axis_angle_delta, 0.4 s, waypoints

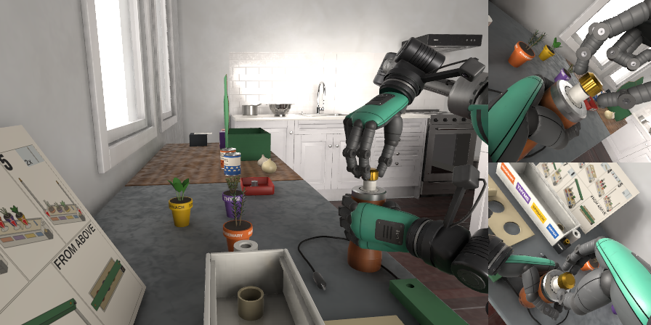R 436 -102 176, 6 1 -100, 91 42 5, 29, tips 15 25 124, 23 69 125, 7 70 125, -10 41 58, -22 41 51. L 431 -146 106, -17 -98 -4, -98 17 -1, 9, tips 16 -34 122, 21 -62 124, 4 -53 123, -12 -59 122, -27 -64 109. Base. Camera 683 412 299, -6 -98 -20, -100 6 -1

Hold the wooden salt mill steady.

right position: 0.1 -0.1 0.0; rotation: 0.00 0.01 1.00 44.8; gripper: 3.3; thumb: 0.0 -0.2 0.0; index: 0.0 0.2 0.0; middle: 0.0 0.1 0.0; ring: 0.0 -0.1 0.6; little: 0.1 -0.2 0.7
left position: 0.0 0.0 -0.2; rotation: -0.01 0.45 -0.89 1.0; gripper: 0.0; thumb: -0.2 -1.5 -0.4; index: 0.0 0.7 -0.1; middle: 0.0 0.0 0.0; ring: 0.0 -0.1 0.0; little: 0.0 0.3 0.0
base: 0.0 0.0 0.0
